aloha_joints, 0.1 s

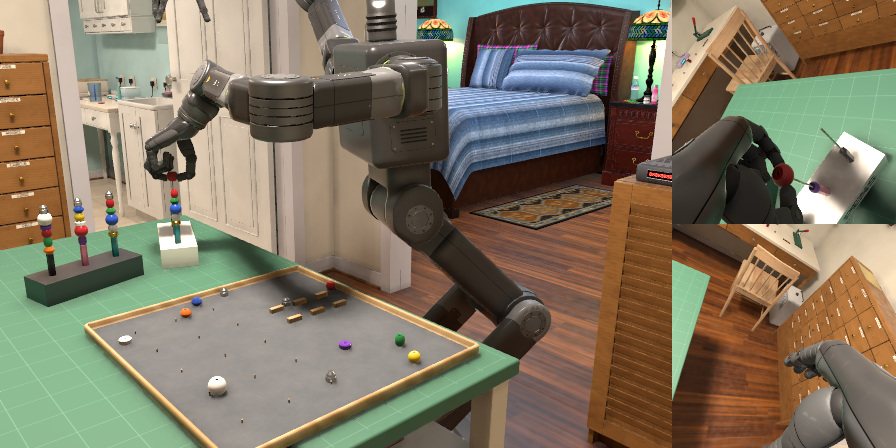R joints 3 129 31 92 120 -77 21, 417 -371 478, 0 0 -100, 100 0 0, 96, tips 15 -12 123, 21 106 124, 4 106 125, -13 107 122, -28 104 102. L joints 92 35 -86 115 57 -75 63, 478 51 148, 0 0 -100, -94 34 0, 8, tips 18 -29 107, 18 -62 108, 7 -43 68, -10 -41 60, -21 -41 55. Torso joints 258. Base. Camera 479 1350 423, -24 -93 -28, -97 26 -1
[1.599, 0.610, -1.495, 2.000, 0.997, -1.317, 1.097, 0.09, 0.018, -0.029, 0.107, 0.018, -0.062, 0.108, 0.007, -0.043, 0.068, -0.010, -0.041, 0.060, -0.021, -0.041, 0.055, 0.056, 2.243, 0.542, 1.597, 2.093, -1.347, 0.359, 1.00, 0.015, -0.012, 0.123, 0.021, 0.106, 0.124, 0.004, 0.106, 0.125, -0.013, 0.107, 0.122, -0.028, 0.104, 0.102, 0.258, 0.000, 0.000, 0.000]

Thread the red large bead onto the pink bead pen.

[1.593, 0.611, -1.498, 2.000, 0.989, -1.313, 1.099, 0.07, 0.017, -0.030, 0.105, 0.018, -0.059, 0.107, 0.007, -0.043, 0.068, -0.010, -0.041, 0.060, -0.021, -0.041, 0.055, 0.056, 2.243, 0.542, 1.597, 2.093, -1.346, 0.359, 1.00, 0.015, -0.012, 0.123, 0.021, 0.106, 0.124, 0.004, 0.106, 0.125, -0.013, 0.107, 0.122, -0.028, 0.104, 0.102, 0.258, 0.000, 0.000, 0.000]
